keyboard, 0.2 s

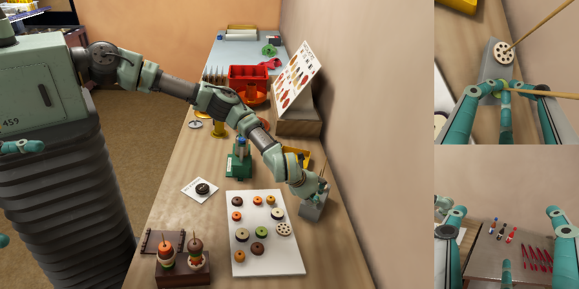R -306 258 275, 98 7 -18, -19 14 -97, 142, tips 0 -82 147, 71 41 147, -71 41 147. L 319 669 662, 60 74 30, 74 -66 15, 10, tips 0 14 147, 12 -8 147, -9 -6 146. Base. Camera 764, -1 57 82, 100 2 0

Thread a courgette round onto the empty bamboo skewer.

L> d2 r2 s4 z35 middle -1 0 0
